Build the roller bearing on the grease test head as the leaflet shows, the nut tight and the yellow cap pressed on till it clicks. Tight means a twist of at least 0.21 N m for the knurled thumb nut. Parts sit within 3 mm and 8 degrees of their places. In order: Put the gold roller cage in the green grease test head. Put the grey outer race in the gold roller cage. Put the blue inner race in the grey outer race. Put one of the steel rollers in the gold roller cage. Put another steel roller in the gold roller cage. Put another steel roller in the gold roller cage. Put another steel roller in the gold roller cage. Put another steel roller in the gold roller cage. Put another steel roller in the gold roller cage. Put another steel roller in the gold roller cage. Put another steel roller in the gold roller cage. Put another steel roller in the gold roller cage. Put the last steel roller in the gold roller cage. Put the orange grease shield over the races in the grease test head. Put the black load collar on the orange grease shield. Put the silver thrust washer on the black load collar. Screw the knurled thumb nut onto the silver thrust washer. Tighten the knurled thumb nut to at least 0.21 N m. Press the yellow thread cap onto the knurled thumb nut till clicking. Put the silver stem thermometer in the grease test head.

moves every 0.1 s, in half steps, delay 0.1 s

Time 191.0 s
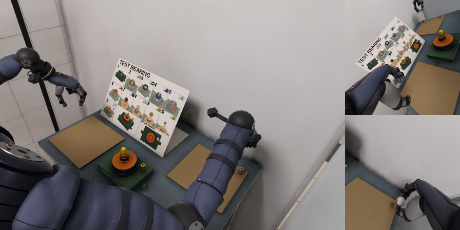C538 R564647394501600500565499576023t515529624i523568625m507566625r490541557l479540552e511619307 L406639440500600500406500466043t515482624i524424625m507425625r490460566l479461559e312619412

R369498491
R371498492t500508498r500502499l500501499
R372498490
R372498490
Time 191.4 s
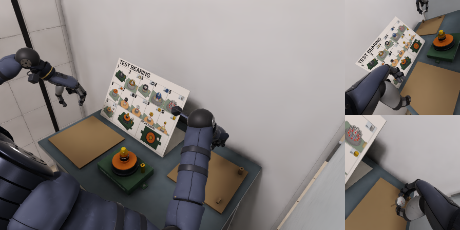C538 R536645391501600501565499576023t515529624i524568625m507566625r490542556l478541551e506626298 L406639440500600500406500466043t515482624i524424625m507425625r490460566l479461559e312619412

R372498490
R369498491
R371496492
R378498491
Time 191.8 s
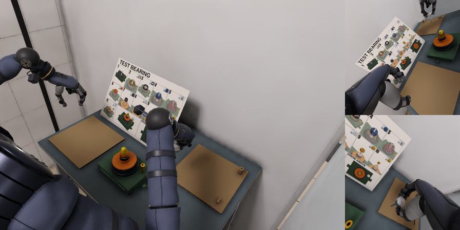C538 R507644389501600501565499576023t515529624i524568625m507566625r490543556l478542551e500633298 L406639440500600500406500466043t515482624i524424625m507425625r490460566l479461559e312619412

R389498493
R418506494
R456518498
R484522499
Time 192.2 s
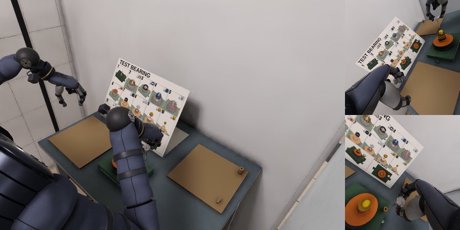C538 R484644387501600500565499576023t515529624i524568625m507566625r490543556l478542551e492639304 L406639440500600500406500466043t515482624i524424625m507425625r490460566l479461559e312619412

R496512499500500502500
hold
R500500500
hold
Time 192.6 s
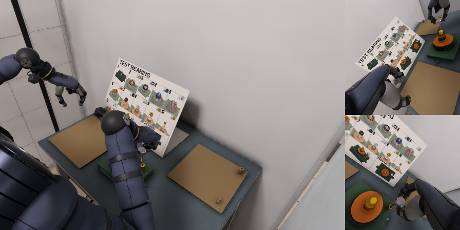C538 R482647387500600500565500576023t515529624i524568625m507566625r490543556l478542551e490640303 L406639440500600500406500466043t515482624i524424625m507425625r490460566l479461559e312619412

hold
hold
R500502500
R502506498
R502510498
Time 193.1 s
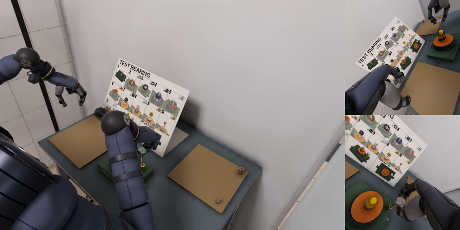C538 R482648387500600500565500576023t515529624i524568625m507566625r490543556l478542551e490640303 L406639440500600500406500466043t515482624i524424625m507425625r490460566l479461559e312619412

R500510498
R500508498
R500508500
R500506500
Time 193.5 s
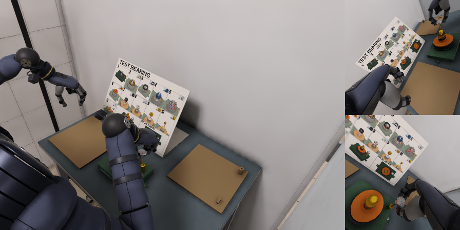C538 R482650387500600500565500576023t515529624i524568625m507566625r490543556l478542551e490640301 L406639440500600500406500466043t515482624i524424625m507425625r490460566l479461559e312619412

hold
R500500500
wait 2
R498516498e502498490
R496532497
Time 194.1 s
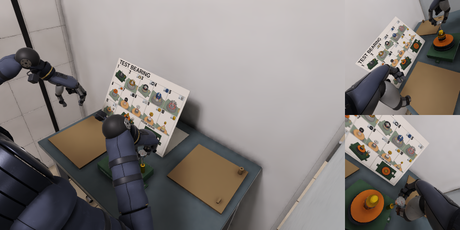C538 R482650387500600500565500576023t515529624i524568625m507566625r490543556l478542551e490640300 L406639440500600500406500466043t515482624i524424625m507425625r490460566l479461559e312619412

R497536495
R497534495
R498520498
R498506500
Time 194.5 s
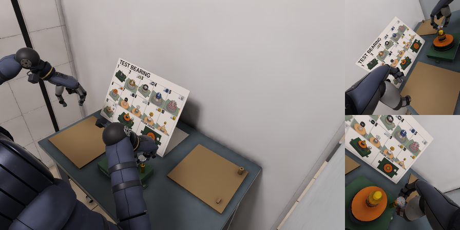C538 R482658386500600500565500576023t515529624i524568625m507566625r490543556l478542551e489641296 L406639440500600500406500466043t515482624i524424625m507425625r490460566l479461559e312619412

Rt502508498
R498500500
Rt501506499m500497499
Rt500502500i500499500m500499500
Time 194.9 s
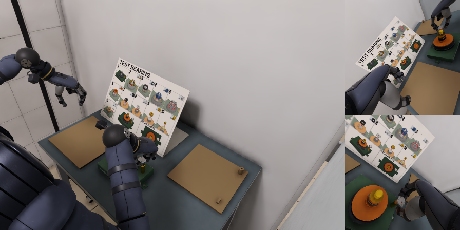C538 R482658386500600500565500576023t515529624i524568625m507566625r490543556l478542551e489641296 L406639440500600500406500466043t515482624i524424625m507425625r490460566l479461559e312619412

R498498500t499499500i500501500m500501500
R498496500t500498500i500502500m500502500
R500492500t500497500i500504500m500504500
R500478498500498500500t500496500i500504500m500504500
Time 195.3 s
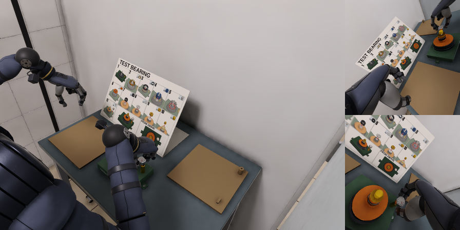C538 R482658386500600500565500576026t514527625i524570625m507568625r490543556l478542551e489641296 L406639440500600500406500466043t515482624i524424625m507425625r490460566l479461559e312619412

R503460494500492500500t500490500i500508500m500509500r500498503l500498504
R512442480500474500500i500505500r500499503l500499503
R519428463500454500500r500498507l501498506
R523422455500446500500r500499503l500500503
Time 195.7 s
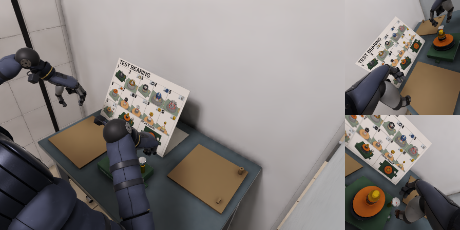C538 R482650384500600500557500582042t515519625i524577625m507576625r490542558l478541553e493638296 L406639441500600500406500466043t515482624i524424625m507425625r490460566l479461559e312619412

R522426457500448500500r500500502l500500503
R516448468500460500500r500500502l500500502
R510472480498474502500
R504490491498488502500
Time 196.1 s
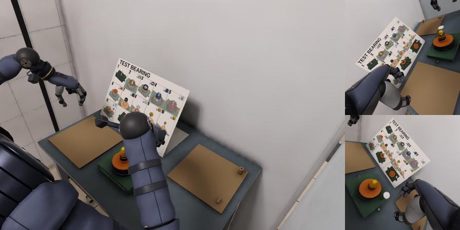C538 R487635375501600501524499597045t515517625i524577625m507577625r490541562l478540557e505626286 L406639440500600500406500466043t515482624i524424625m507425625r490460566l479461559e312619412

R502498498500496500500r500500502l501500501
Rr500500502
hold
Rr500499501l500499501
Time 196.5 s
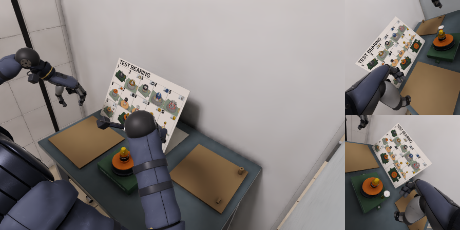C538 R488634374500600500518500598046t515517625i524577625m507577625r490541565l479540559e506624284 L406639440500600500406500466043t515482624i524424625m507425625r490460566l479461559e312619412

Rr500499501
hold
hold
hold
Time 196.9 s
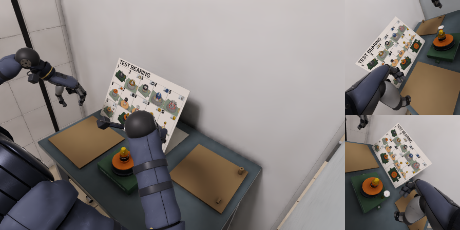C538 R488634374500600500518500598046t515517625i524577625m507577625r490540566l478539560e506624284 L406639440500600500406500466043t515482624i524424625m507425625r490460566l479461559e312619412

hold
hold
hold
hold
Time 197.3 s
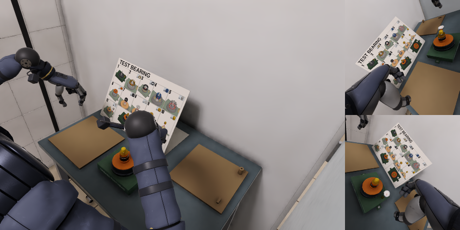C538 R488634374500600500518500598046t515517625i524577625m507577625r490540566l478539560e506624284 L406639440500600500406500466043t515482624i524424625m507425625r490460566l479461559e312619412

done
